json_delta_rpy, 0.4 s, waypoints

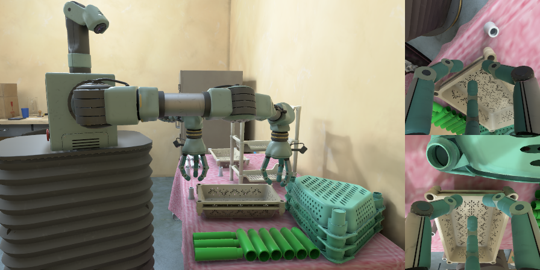R 653 -189 116, 0 0 -100, -81 -58 0, 36, tips 0 -26 147, 23 13 147, -23 13 146. L 402 -14 116, 1 -1 -100, 54 84 0, 34, tips 0 25 147, 21 -12 147, -22 -12 146. Base. Camera -30 -961 459, 43 88 -17, 90 -44 1

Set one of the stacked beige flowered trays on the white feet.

{"right": {"position": {"x": 0.0, "y": -0.4, "z": 0.0}, "thumb": {"thumb_x": 0.0, "thumb_y": 0.5, "thumb_z": -0.1}, "index": {"index_x": 0.1, "index_y": 0.0, "index_z": 0.1}, "middle": {"middle_x": 0.0, "middle_y": -0.1, "middle_z": 0.0}}, "left": {"position": {"x": -10.9, "y": -48.2, "z": 1.7}, "rotation": {"roll": 0.3, "pitch": 0.4, "yaw": 32.3}, "thumb": {"thumb_x": 0.0, "thumb_y": 0.4, "thumb_z": 0.0}, "index": {"index_x": -0.2, "index_y": 0.2, "index_z": 0.0}, "middle": {"middle_x": -0.1, "middle_y": 0.0, "middle_z": -0.1}}, "base": {"forward": 0.0, "left": -0.1, "turn_left": 0.0}}
